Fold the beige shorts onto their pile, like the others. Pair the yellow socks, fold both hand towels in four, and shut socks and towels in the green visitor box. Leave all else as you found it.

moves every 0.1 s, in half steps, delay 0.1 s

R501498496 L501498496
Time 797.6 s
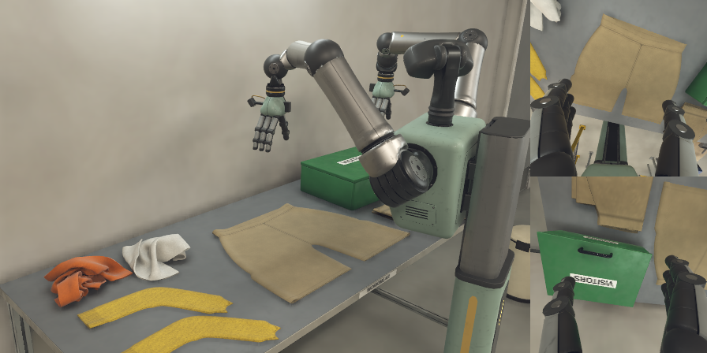C519 R614613738500600499445499416126t500425645i523574647m500574647r477574647e670536688 L509611653500600499555500584126t500576645i523426647m500426647r477426647e537538580

B501505501
B504517502
B508533504
B510545506
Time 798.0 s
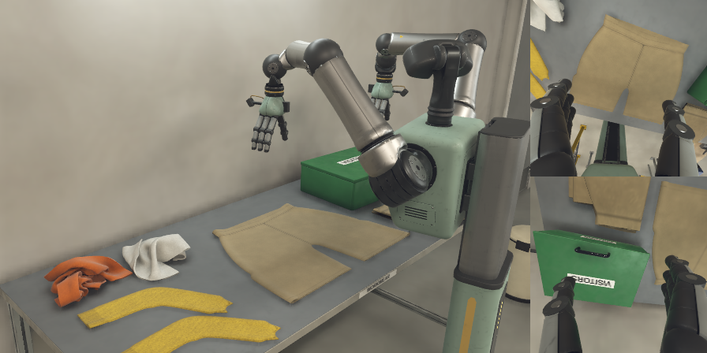C519 R610613735499600498446498416126t500425645i523574647m500574647r477574647e664536683 L505611649500600499555501584126t500576645i523426647m500426647r477426647e531538574

B511551508
L497500492 B511549507
B510540506
B507527504
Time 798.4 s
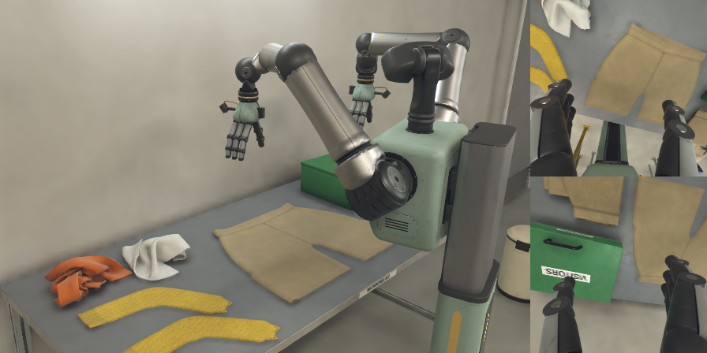C519 R588612717500600500448500415126t500425645i523574647m500574647r477574647e647536669 L485611629501600500553499585126t500576645i523426647m500426647r477426647e516538558

hold
hold
hold
hold
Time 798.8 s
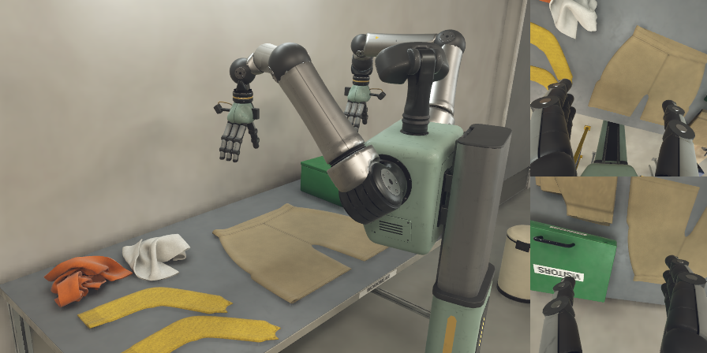C519 R588613717500600499448499415126t500425645i523574647m500574647r477574647e646537668 L486611629500600499553501585126t500576645i523426647m500426647r477426647e515538556

hold
hold
hold
hold
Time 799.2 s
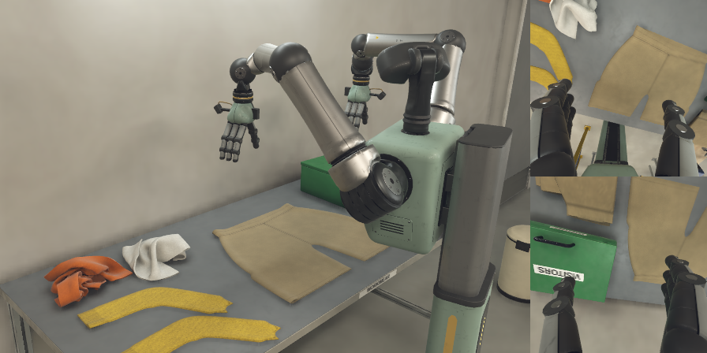C519 R587613716500600499448499415126t500425645i523574647m500574647r477574647e645536668 L484611628501600500552500585126t500576645i523426647m500426647r477426647e515538556

hold
hold
L501502493t500498500i500502500m500502500r500502500
L501504490500502500500t500496502i500502501m500502501r500502501
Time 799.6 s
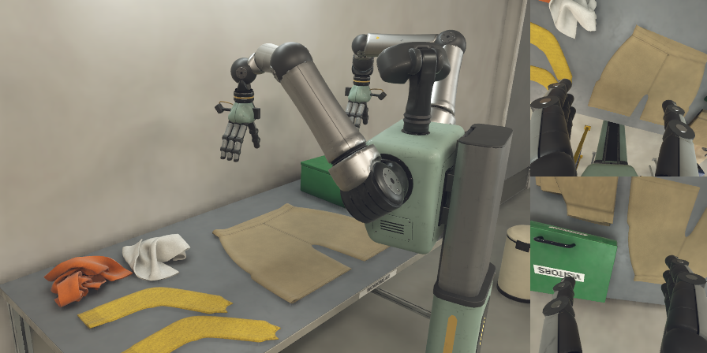C519 R588613717500600499448499415126t500425645i523574647m500574647r477574647e645537668 L485611628500600499552500585126t500575645i523426647m500426647r477426647e515538556

L504508487t500487504i500507502m500507502r500507502
L508512486500502500500t500498500i500502500m500502500r500502500
L512516481500504500500t500498498i500503499m500503499r500503499
L514520480t500501498i500502499m500502499r500502499
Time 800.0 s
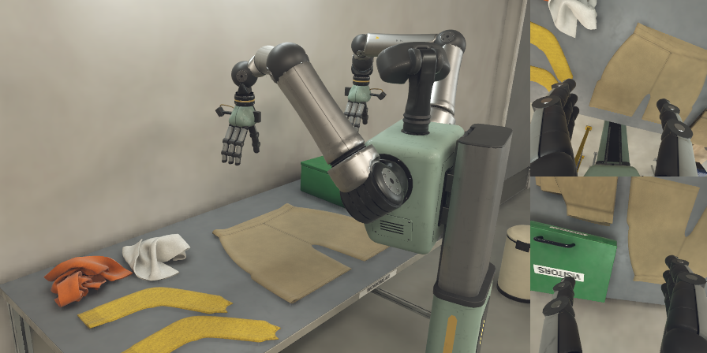C519 R588613717500600499448499415126t500425645i523574647m500574647r477574647e645536668 L486614626500600499554501584120t500569647i523431647m500431647r477431647e512538553

L515524475503504500500t500499498i500503499m500503499r500503499
L516528471t500497500i500504500m500504500r500504500
L517532467500504500500t500497500i500504500m500504500r500504500
L520534467500504500500t500497500i500504500m500504500r500504500
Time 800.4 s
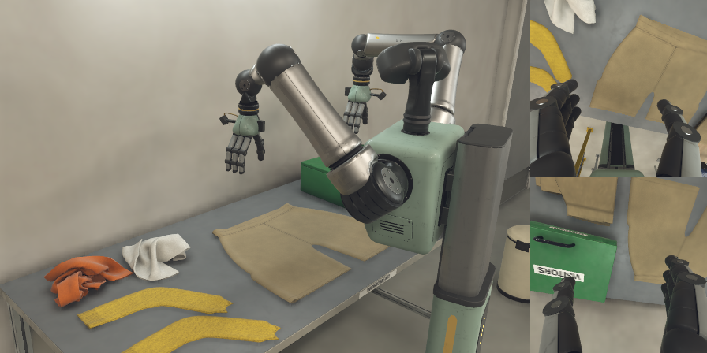C519 R587613716500600499448499415126t500425645i523574647m500574647r477574647e645536668 L489620620500600500557500582114t500567645i523435647m500435647r477435647e506538546

L522536465t500497500i500504500m500504500r500504500
L521538463500504500500t500496500i500504500m500504500r500504500
L520542461500504500500i500504500m500504500r500504500
L523544461500504500500t500496500i500504500m500504500r500504500
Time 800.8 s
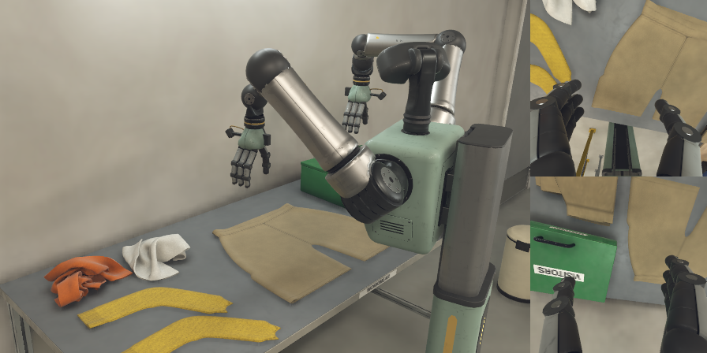C519 R588613716500600499448499415126t500425645i523574647m500574647r477574647e645537668 L494629613500600500559500581106t500563646i523440647m500440647r477440647e500541539

L526544458501504499500t500494500i500504500m500504500r500504500
L526544458501504499500t500496500i500504500m500504500r500504500
L526546458500504500500t500494499i500504500m500504500r500504500
L524546457500504500500t500492499i500505500m500505500r500505500
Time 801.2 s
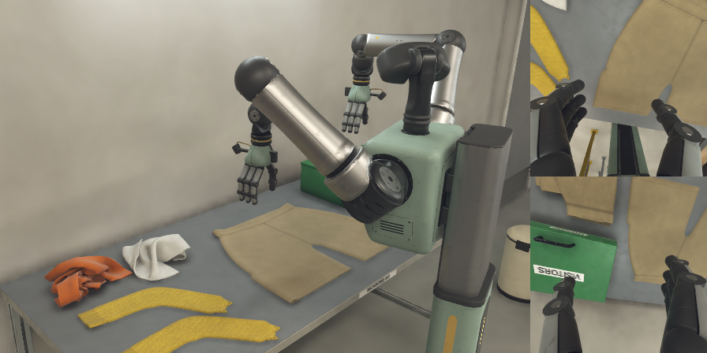C519 R588613716500600499448499415126t500425645i523574647m500574647r477574647e645537668 L499639605500600500561500579096t500558646i523445647m500445647r477445647e495544532

L524546457500504500500t500492500i500505500m500505500r500505500
L525548455500506500500t500493500i500505500m500505500r500505500
L526546458t500494500i500505500m500505500r500505500
L526546458500504500500t500499500i500505500m500505500r500505500
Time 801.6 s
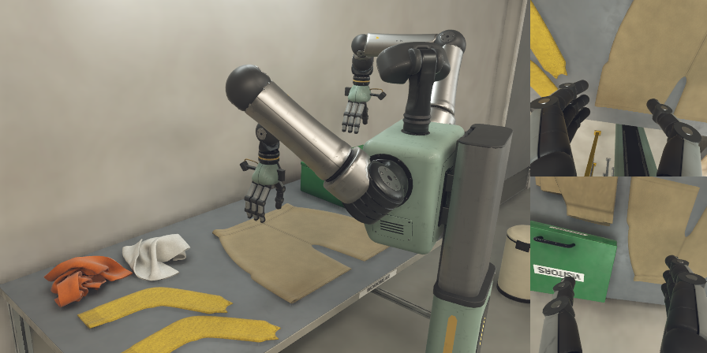C519 R588613716500600499448499415126t500425645i523574647m500574647r477574647e645537668 L505650596500600500564500577082t500550645i523450647m500450647r477450647e490548528

L526546458500504500500t500497500i500505500m500505500r500505500e486516489
L524544460501504499500t500498500i500505500m500505500r500505500e487514488
L523542461500504500500t500494500i500505500m500505500r500505500
L521540463500504500500t500496500i500505500m500505500r500505500
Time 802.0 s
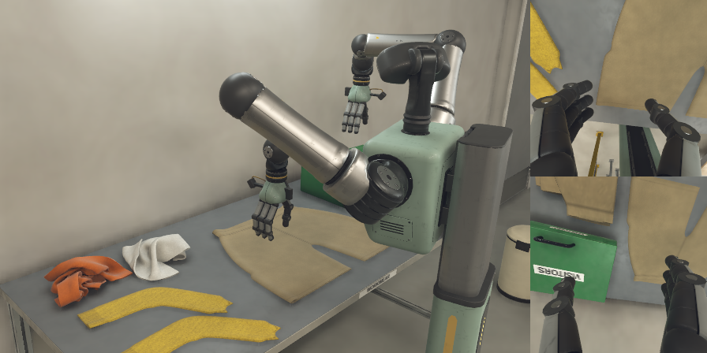C519 R588613716500600499448499415126t500425645i523574647m500574647r477574647e645537668 L510660588500600500566500575075t500548645i523456647m500456647r477456647e487552526

L520538464500504500500t500494500i500505500m500505500r500505500
L519536465500504500500t500497500i500505500m500505500r500505500
L519532468501504501500t500496500i500505500m500505500r500505500
L518530473t500496500i500505500m500505500r500505500
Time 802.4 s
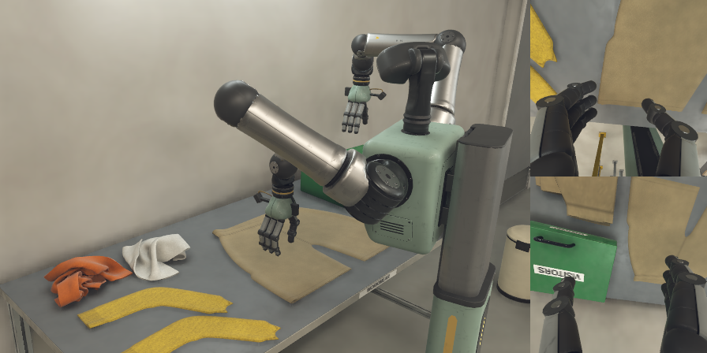C519 R588613716500600499448499415126t500425645i523574647m500574647r477574647e645537668 L514668581500600500569500573065t500543645i523461647m500461647r477461647e484556526

L515526475500504500500t500496500i500505500m500505500r500505500
L512522478t500494500i500505500m500505500r500505500
L511518480500502500500i500505500m500505500r500505500
L509516484500502500500t500494500i500505500m500505500r500505500
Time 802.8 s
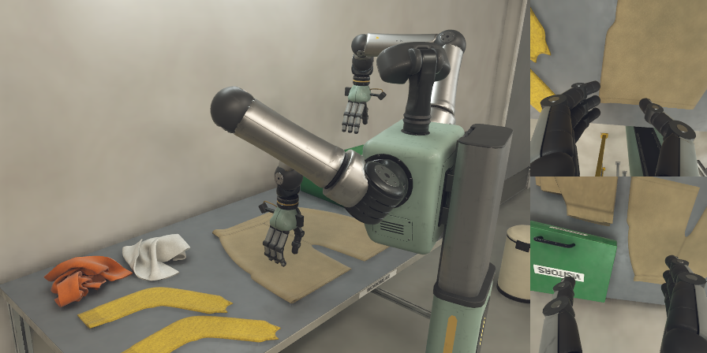C519 R588613716500600499448499415126t500425645i523574647m500574647r477574647e645537668 L517673576500600500570500571054t500538645i523467647m500467647r477467647e483559526

L505510489t500495500i500505500m500505500r500505500
L504506493500502500500t500495500i500504500m500504500r500504500
L503502494t500495500
Lt500496499i500502499m500502499r500502499
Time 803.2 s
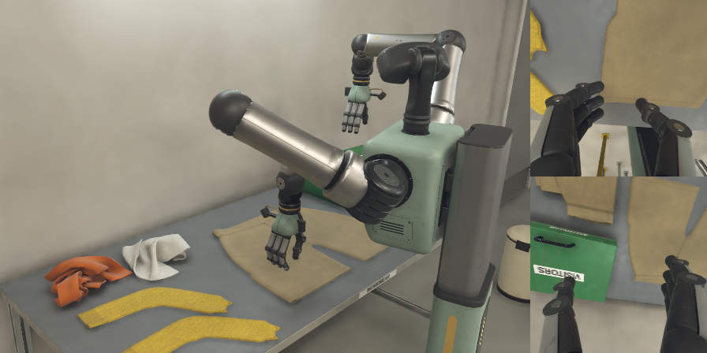C519 R588613716500600499448499415126t500425645i523574647m500574647r477574647e645537668 L518675575500600500571500570044t500533645i523471647m500471647r477471647e482560527

Lt500490498i500505499m500505499r500505499
Lt500498500i500501500m500501500r500501500
Lt500499500i500499500m500499500r500499500
hold
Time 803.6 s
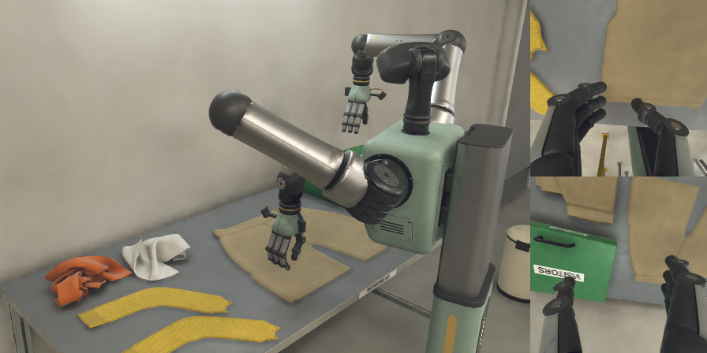C519 R588613716500600499448499415126t500425645i523574647m500574647r477574647e645537668 L518675575500600500571500570039t500529645i523472646m500472646r477472646e482560526

hold
L501498496
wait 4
R503500497499500501500
R503502497497502503500
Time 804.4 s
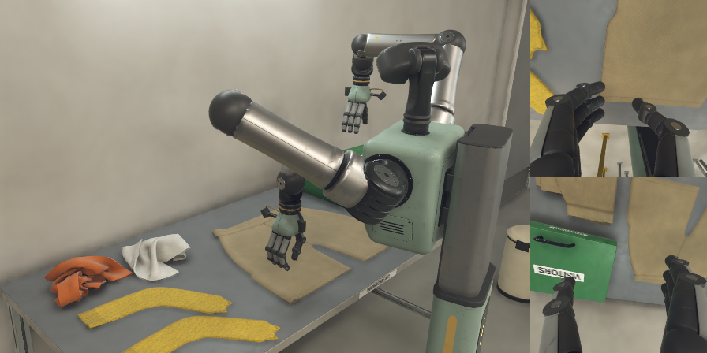C519 R588613716500600499448499415126t500425645i523574647m500574647r477574647e645537668 L518675575500600500571500570040t500529645i523472646m500472646r477472646e482560526

R506506497497504506500
R507510498495504509500
R510514498492504512500
R508518497491506513500
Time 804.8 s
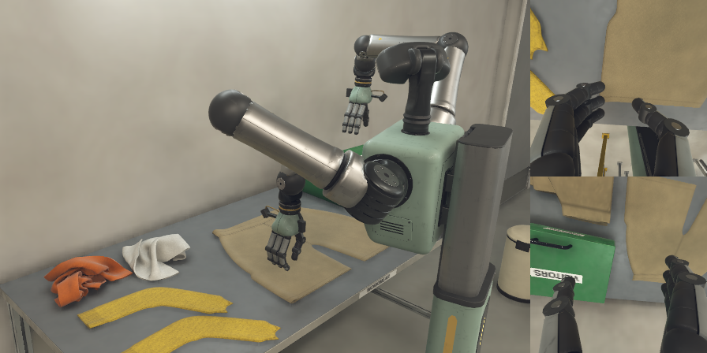C519 R588615717495600495446493416126t500425645i523574647m500574647r477574647e650541670 L518675575500600500571500570040t500529645i523472646m500472646r477472646e482560526

R507522496489506514500e532530513
R504526496486506517500e534536516
R501530493484506520500e537546519
R495534490482506522500e539556523
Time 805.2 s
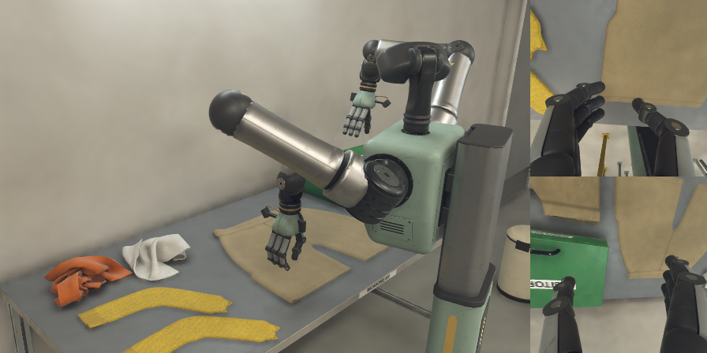C519 R589620716482597486444479420126t500425645i523574647m500574647r477574647e658549674 L518675575500600500571500570040t500529645i523472646m500472646r477472646e482560526

R488538486481504523500e538562524
R480540481480504525500
R471542475478502526500
R461542472475500526500
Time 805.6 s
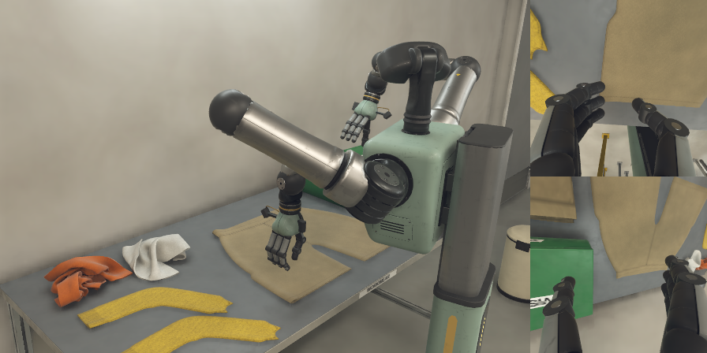C519 R585629713465590473448457426126t500425645i523574647m500574647r477574647e666564679 L518675575500600500571500570040t500529645i523472646m500472646r477472646e482560526

R449540466474496528500
R441538461474494528500
R431536454473494526500e491596536
R422534449471494525500e479606537
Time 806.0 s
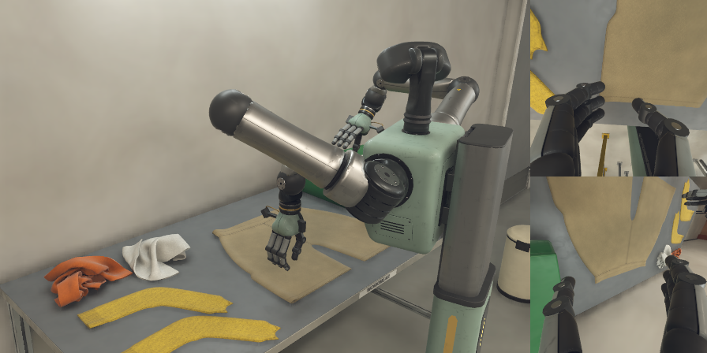C519 R573637705450574455460434436126t500425645i523574647m500574647r477574647e667583686 L518675575500600500571500570040t500529645i523472646m500472646r477472646e482560526

R418532447471492519500e463594539
R412534445469492515500e447590538
R409536445471494508500e437584534
R406538442473494502500e425576533
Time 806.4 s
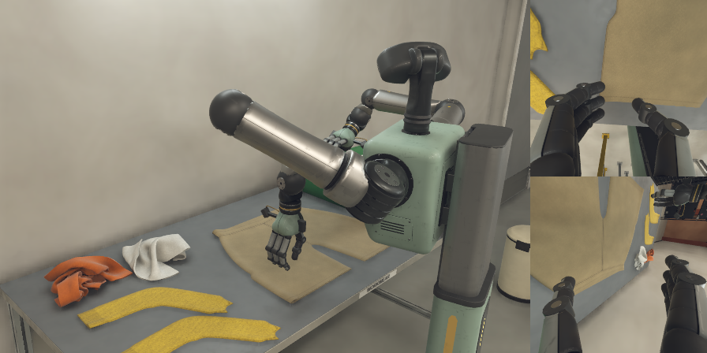C519 R555645694444555437473417451126t500425645i523574647m500574647r477574647e657602694 L518675575500600500571500570040t500529645i523472646m500472646r477472646e482560526

R397542434474494495500e408568534
R399548430477492487500e393558529
R403546431481492482500e389544522
R406542425487492479500e386532516
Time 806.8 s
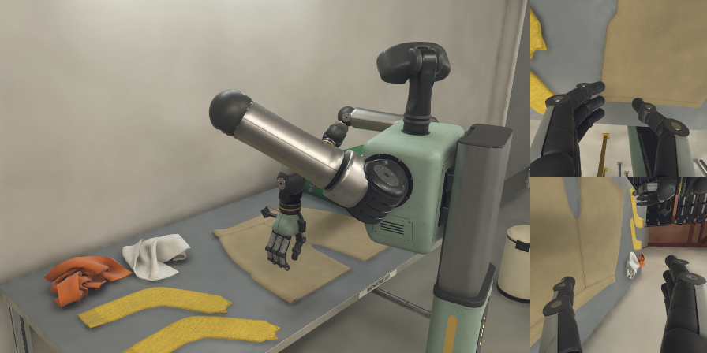C519 R533654680452545425470411465126t500425645i523574647m500574647r477574647e635614699 L518675575500600500571500570040t500529645i523472646m500472646r477472646e482560526

R413538423494490475500e383514508
R417534419501488473500e376498504
R423530425506488473500e377488494
R430526426512490473500e382478488
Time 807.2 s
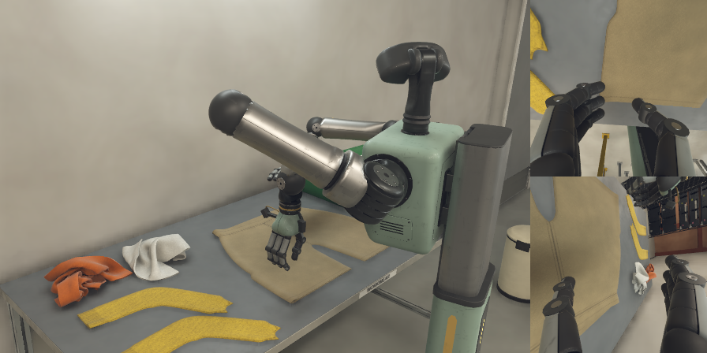C519 R515662663468550420456417465126t500425645i523574647m500574647r477574647e609615700 L518675575500600500571500570040t500529645i523472646m500472646r477472646e482560526

R436524434516490474500e383466481
R445520445522490474500e386454472
R452514455528492477500e396448468
R456510465532496478500e405444463
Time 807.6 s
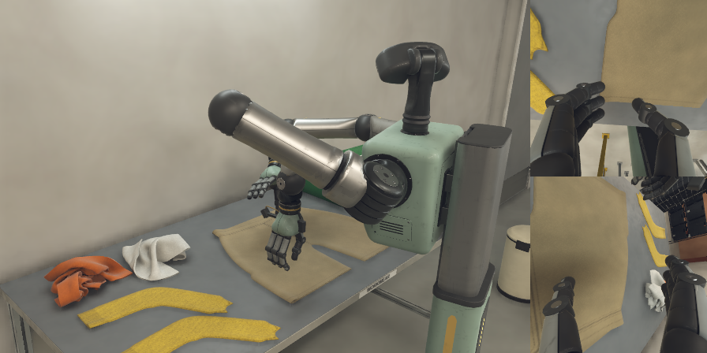C519 R502668651486565426444433452126t500425645i523574647m500574647r477574647e586606695 L517675575500600500571500570040t500529645i523472646m500472646r477472646e482560526

R458508477535498481500e411442455
R463502490535498483500e418438453
R466496498538500486500e426440447
R468490508538502489500e436440445
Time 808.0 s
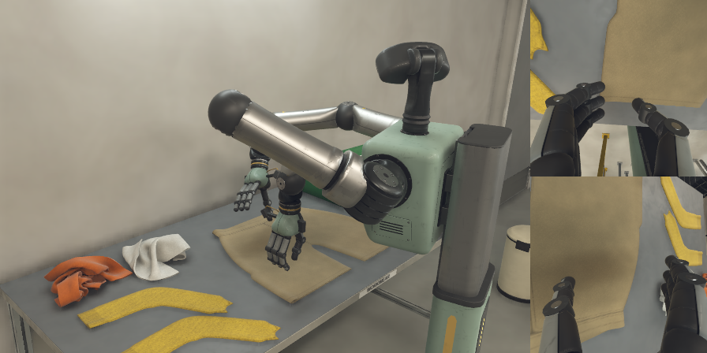C519 R493670647497583445437456436126t500425645i523574647m500574647r477574647e569593685 L517675575500600500571500570040t500529645i523472646m500472646r477472646e482560526

R472486515538504492500e446442446 L501498499
R474480519535504495500e455446449
R475476523534504496500e460450449
R477474525532506498500e464458450
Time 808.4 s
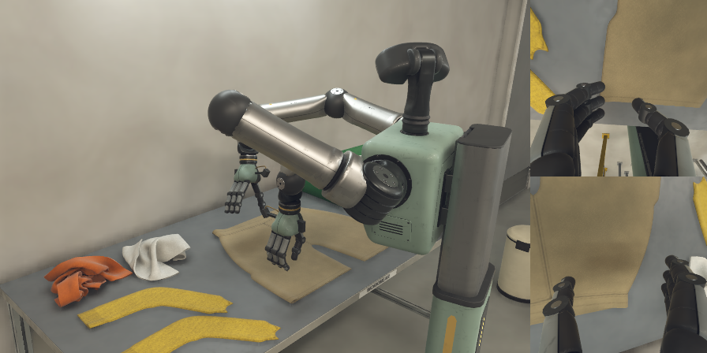C519 R487667652501595469433478429126t500425645i523574647m500574647r477574647e559581675 L517675575500600500571500570040t500529645i523472646m500472646r477472646e482560526

R480470525530506498500e470462453
R481470523525504499500e476464455
R484472520523504502500
R488476516520504502500
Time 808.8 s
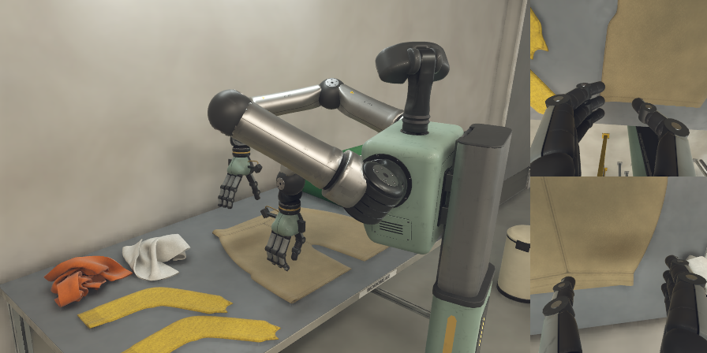C519 R482662658501599489431493428126t500425645i523574647m500574647r477574647e555573666 L517675575500600500571500570040t500529645i523472646m500472646r477472646e482560526

R492478514516504501500
R495484511510502501500
R497490506507502501500
hold
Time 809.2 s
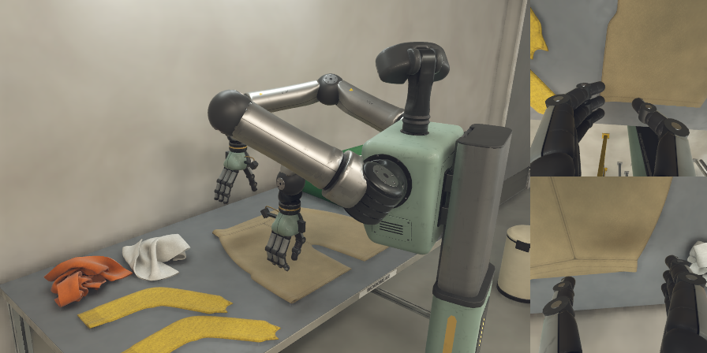C519 R480658661500600499429499430126t500425645i523574647m500574647r477574647e554571663 L517675575500600500571500570040t500529645i523472646m500472646r477472646e482560526

hold
R503498500
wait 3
R504498498
R506496497
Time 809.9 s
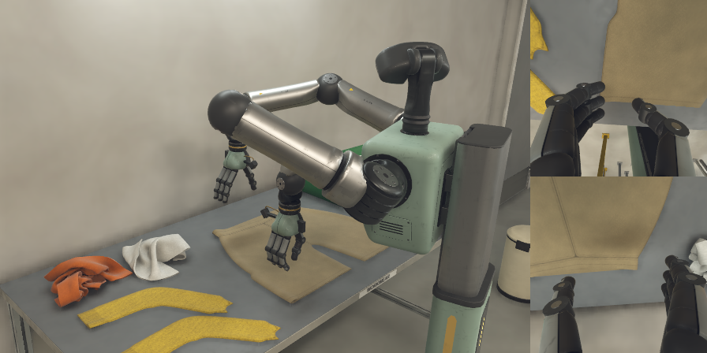C519 R480658661500600500429500430126t500425645i523574647m500574647r477574647e554571663 L517675575500600500571500570040t500529645i523472646m500472646r477472646e482560526

hold
R503498497
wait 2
R503500500t500502500i500498500m500498500r500498500
R503502500t500504502i500498501m500498501r500498501 L503500500
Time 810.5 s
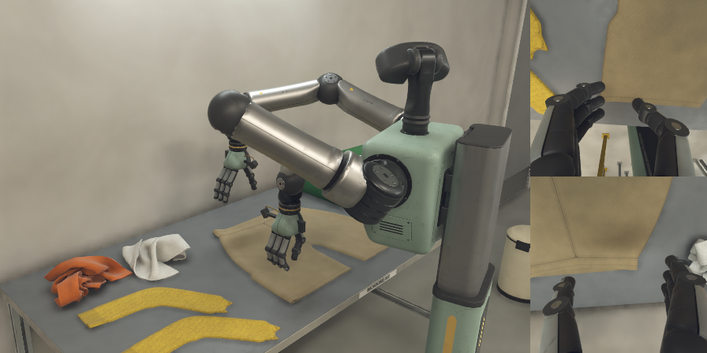C519 R480658661500600500429500430126t500425645i523573647m500573647r477573647e554570663 L517675575500600500571500570040t500529645i523472646m500472646r477472646e482560526

R501504499500502500500t500501500i500499500m500499500r500499500 L503502500500502500500
R500506497500504500500t500503500i500497500m500497500r500497500 L501502499
R498508496500504500500t500503499i500496499m500496499r500496499 L501504499
R500512494500504500500t500503499 L501504499
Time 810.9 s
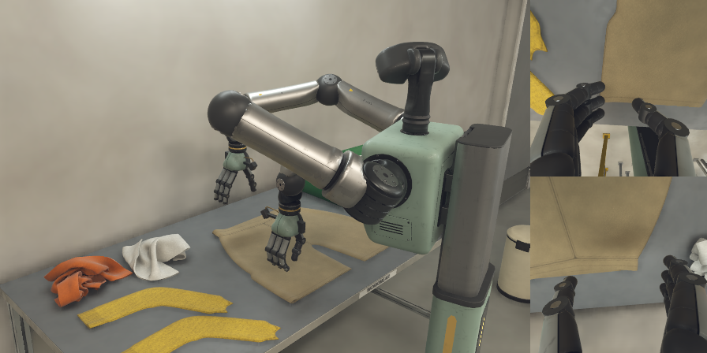C519 R479659660500600500427500432123t500429646i523569647m500569647r477569647e553572663 L517676574500600500572500570040t500529645i523472646m500472646r477472646e482560526

R498514496t500503499i500496499m500496499r500496499 L501506499
R500516497500504500500t500503500i500495500m500495500r500495500 L501506499
R498516496t500503500i500495500m500495500r500495500 L503508500500502500500
R498518496500504500500t500505500i500494500m500494500r500494500 L504508498
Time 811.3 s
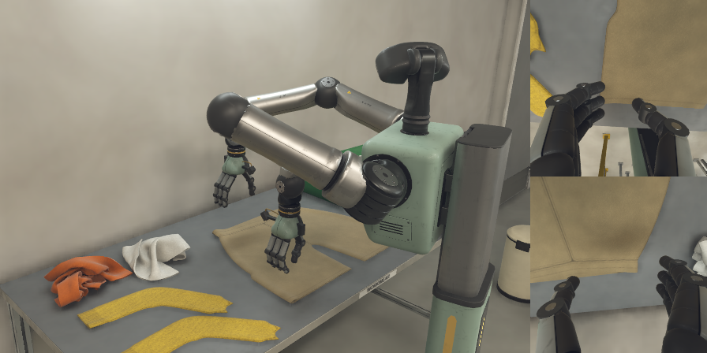C519 R478663660500600500425500433114t500432645i523564646m500564646r477564646e552574662 L517677574500600500572500569040t500529645i523472646m500472646r477472646e481562527

R497520494500506500500t500507500i500495500m500495500r500495500e491512492 L503508497
R497522494t500504500i500495500m500495500r500495500 L501510499
R496522493500504500500t500506499i500494500m500494500r500494500 L501510499
R497522494500506500500t500503499i500494500m500494500r500494500 L501510499501502501500
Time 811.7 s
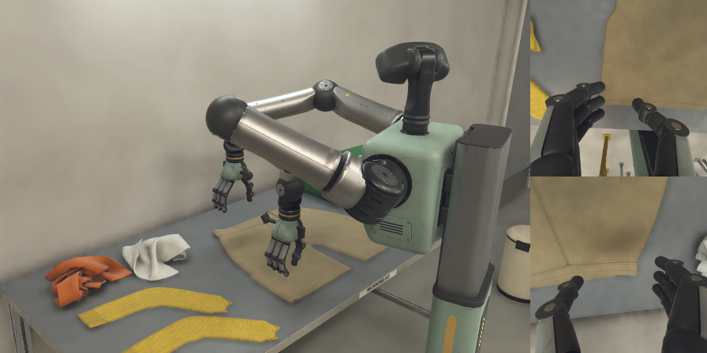C519 R477668658501600500423500436102t500438645i523558646m500558646r477558646e550577661 L517680574500600500572500569040t500529645i523472646m500472646r477472646e481563528

R497524494500506503500t500506499i500494500m500494500r500494500 L501510499
R497524494500504503500t500503500i500495500m500495500r500495500 L504510498500502500500e499506507
R496524496500504500500t500503500i500495500m500495500r500495500 L504512498e496506504
R494524495500506500500t500504500i500495500m500495500r500495500 L501512499e496510504
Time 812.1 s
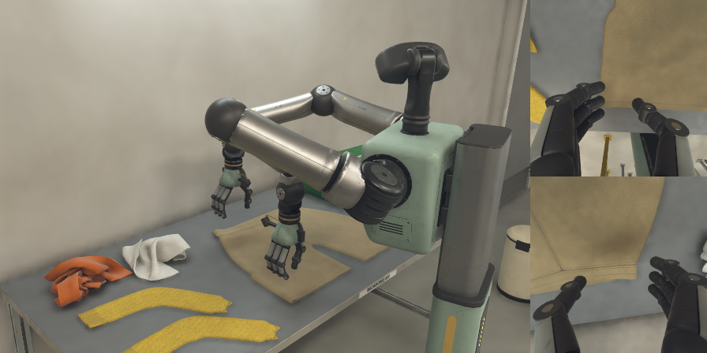C519 R476673658500600500421500439092t500442645i523551646m500551646r477551646e548580660 L518682574500600500573500568040t500529645i523472646m500472646r477472646e480565529

R496526493500506500500i500495500m500495500r500495500 L501512499e494510503
R496524493500504500500t500506500i500495500m500495500r500495500 L501510499500502500500
R497524494500504500500i500496500m500496500r500496500 L503510500
R497522494501506501500t500506500i500495500m500495500r500495500 L503510500
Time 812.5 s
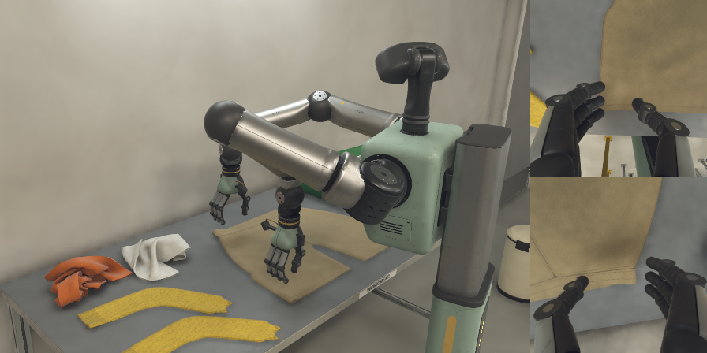C519 R474679656500600500418500442081t500447645i523546646m500546646r477546646e546585659 L517685574500600500574500568040t500529645i523472646m500472646r477472646e480567531

R497522494i500496500m500496500r500496500 L501510499
R496522493500504500500t500506500i500495500m500495500r500495500 L501510499
R497520494500504500500t500508500i500495500m500495500r500495500 L503508497500502500500
R497520494500504500500t500506500i500495500m500495500r500495500 L503508497
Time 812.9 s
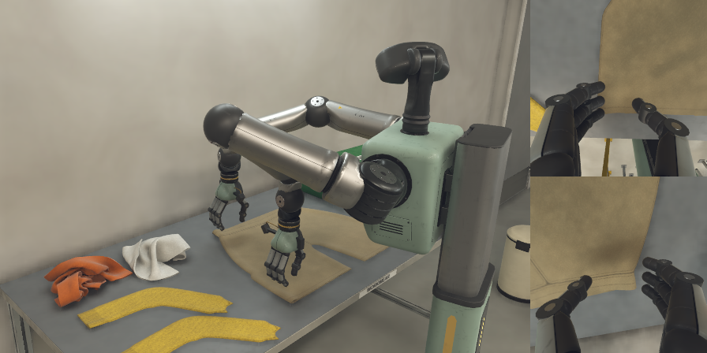C519 R473684655500600500416500445071t500453645i523541646m500541646r477541646e544588657 L517687574500600500574500567040t500529645i523472646m500472646r477472646e479569531

R498518496499504501500t500507500i500495500m500495500r500495500 L501508499
R498516496499504501500i500495500m500495500r500495500 L503508500
R500514497500504500500t500505500i500495500m500495500r500495500 L503506500
R500512497500504500500t500505500i500495500m500495500r500495500 L503504500501502501500
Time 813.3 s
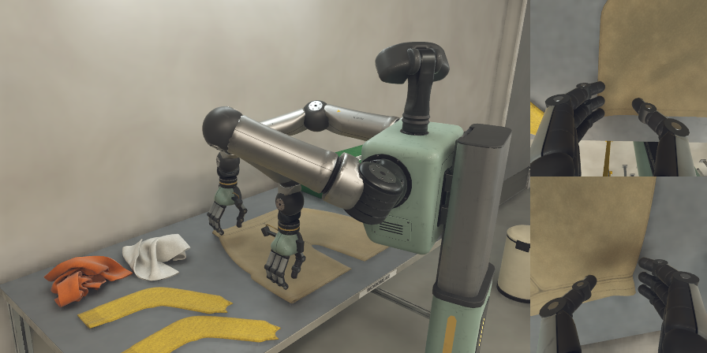C519 R472688654500600499415500448059t500459645i523535646m500535646r477535646e543592656 L517689574500600500574500567040t500529645i523472646m500472646r477472646e479570532

R500508497501504501500t500505500i500495500m500495500r500495500 L501502499
R500506497501504501500t500506500i500495500m500495500r500495500 L501502499
R503504497i500495500m500495500r500495500 L503502500
R503502500500502500500t500505500
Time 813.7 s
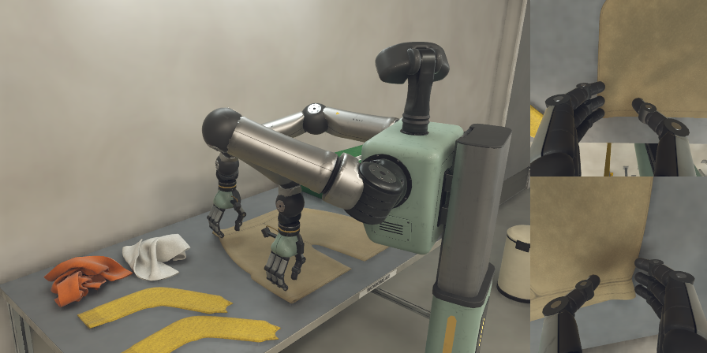C519 R471690654500600500414500450048t500464645i523530646m500530646r477530646e543593655 L517690573500600500575500566040t500529645i523472646m500472646r477472646e478571532

R503500500t500505500
Rt500505500
Ri500498500m500498500r500498500
Rt500501500i500500501m500500501r500500501
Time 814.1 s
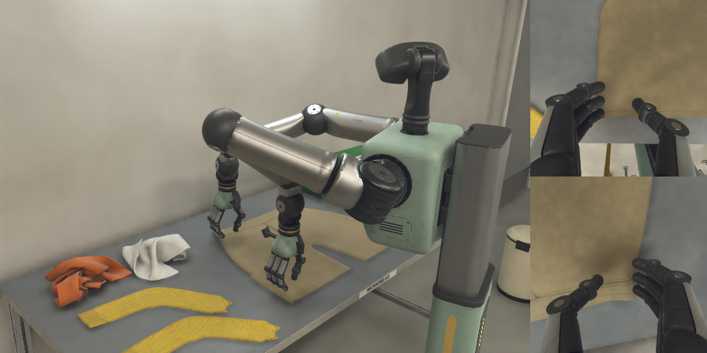C519 R471690654500600500413500450041t500469645i523528646m500528646r477528646e543593655 L517690573500600500575500566040t500529645i523472646m500472646r477472646e478571532

Rt500502500i500499500m500499500r500499500
Rt500501500i500501500m500501500r500501500
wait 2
L504498501
hold
L503500500
hold
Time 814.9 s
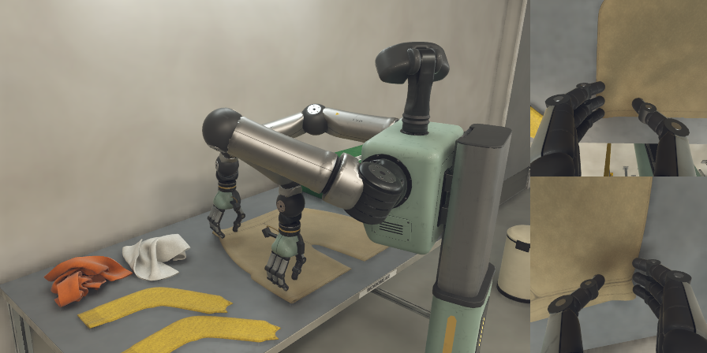C519 R471690654500600500413500450041t500470645i523528647m500528647r477528647e543593655 L518690574500600500575500566040t500529645i523472646m500472646r477472646e478571533

R503500500
R503504500 L501502499
R504506498
R504504498 L503504500
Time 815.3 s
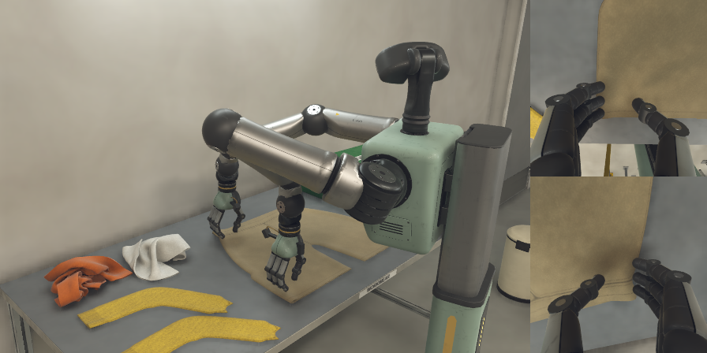C519 R471691654500600500413500450041t500470645i523528647m500528647r477528647e543594655 L518691573500600500575500566040t500529645i523472646m500472646r477472646e478572533

R504504498 L503504500
R503504500 L503504500
R503504500 L503504500
R501504499
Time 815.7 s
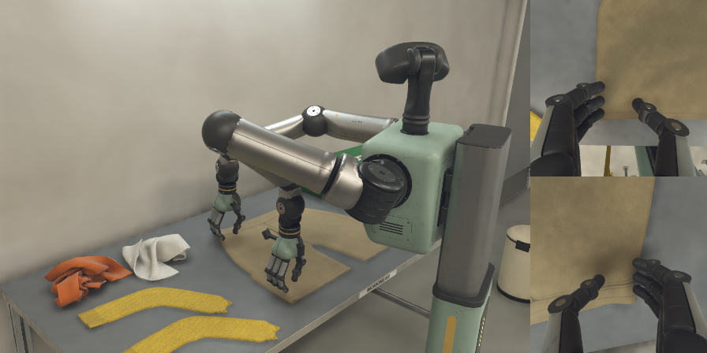C519 R471692654500600500413500450041t500470645i523528647m500528647r477528647e542595655 L518692574500600500575500566040t500529645i523472646m500472646r477472646e478573533

R503504497 L500502500
R504504498 L500504500
R503504500 L503504500
R503506500 L503504500
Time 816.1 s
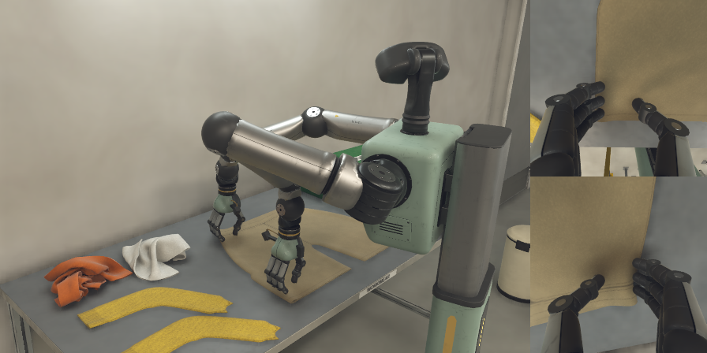C519 R471693654500600500413500450041t500470645i523528647m500528647r477528647e542596654 L518693574500600500575500566040t500529645i523472646m500472646r477472646e478573534

R504506498 L503504500
R504504498 L501504499
R503504500 L503504500
R503504500 L503502500
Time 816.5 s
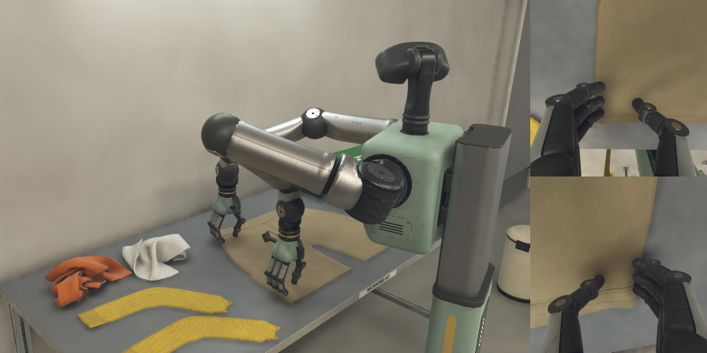C519 R471695654500600500413500450041t500470645i523528647m500528647r477528647e542597654 L518694574500600500575500566040t500529645i523472646m500472646r477472646e478574534

R504504498 L503502500
R504504498 L500504500
R504506498 L501504501
L503504500
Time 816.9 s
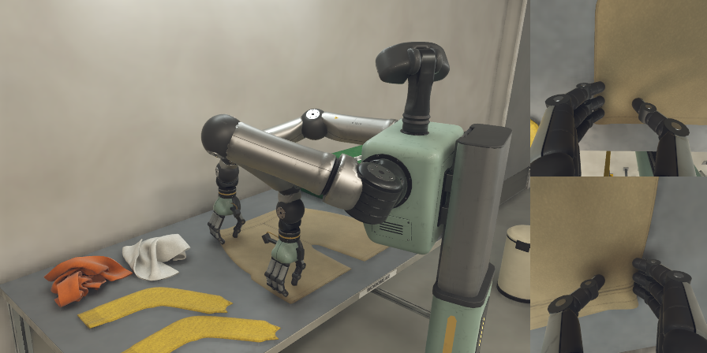C519 R471696654500600500413500450040t500470645i523528646m500528647r477528647e542597654 L518695574500600500575500566040t500529645i523472646m500472646r477472646e477575534

R503504500 L503504500
Ri500499500 L500504500
L500504500
hold
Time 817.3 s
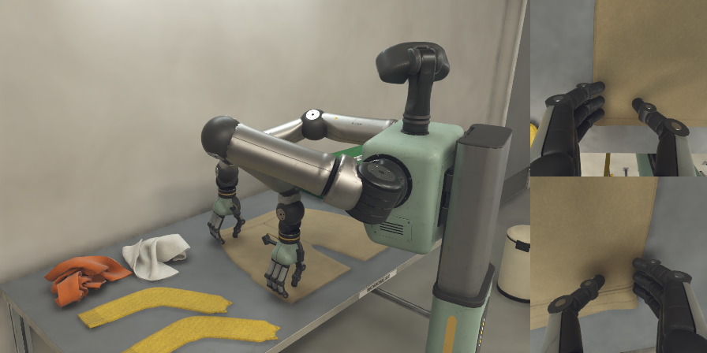C519 R471696654500600500413500450040t500470645i523528646m500528647r477528647e542597654 L518696574500600500575500566039t500529645i523472646m500472646r477472646e477576535

L503502500
Lm500500501r500500501
hold
Rt500500501 Li500500501
Ri500500501
